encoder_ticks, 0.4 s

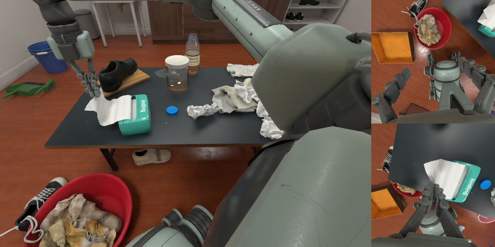R joints 102 34 -99 80 100 -90 78, 628 -170 140, 0 0 -100, -55 -84 0, 1. L joints 115 36 -86 103 114 -103 -104, 470 101 288, 0 0 -100, 10 -100 0, 116. Torso joints 14. Camera 125 -58 427, 49 -51 -71, -72 -70 0
3210,2438,923,2955,3188,1027,2934,1,3353,2461,1075,3224,3350,875,867,116,14

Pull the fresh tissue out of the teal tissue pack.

3163,2428,913,2953,3158,1073,2942,0,3353,2461,1075,3223,3351,874,867,116,14
